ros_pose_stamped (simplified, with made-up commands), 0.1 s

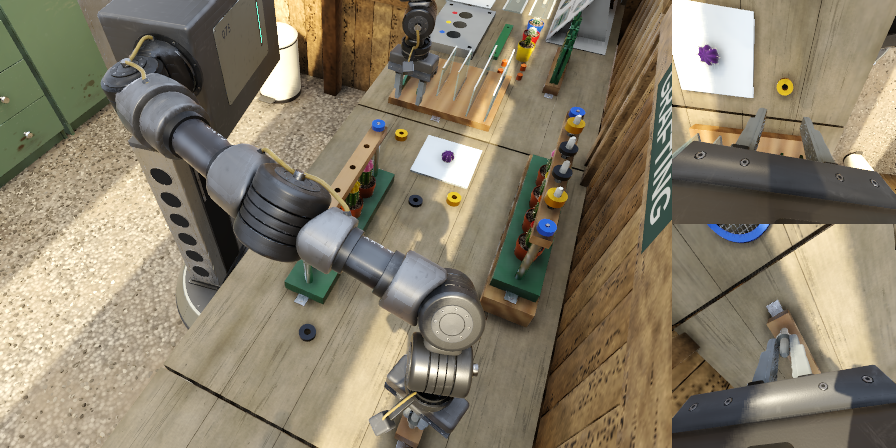R 625 -545 80, 0 0 -100, -91 42 0, 17. L 459 218 121, 0 0 -100, -97 25 0, 48. Camera 570 -797 847, -18 60 -78, 96 29 0
right_pose: {position: {x: 0.6254, y: -0.5454, z: 0.0799}, orientation: {x: -0.539, y: 0.842, z: -0.001, w: 0.000}}
right_gripper: {position: 0.0170}
left_pose: {position: {x: 0.4589, y: 0.2181, z: 0.1213}, orientation: {x: 0.613, y: -0.790, z: -0.002, w: 0.001}}
left_gripper: {position: 0.0477}

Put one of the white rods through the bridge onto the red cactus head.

right_pose: {position: {x: 0.6256, y: -0.5452, z: 0.0799}, orientation: {x: -0.539, y: 0.842, z: -0.001, w: 0.000}}
right_gripper: {position: 0.0000}
left_pose: {position: {x: 0.4589, y: 0.2182, z: 0.1214}, orientation: {x: 0.613, y: -0.790, z: -0.002, w: 0.001}}
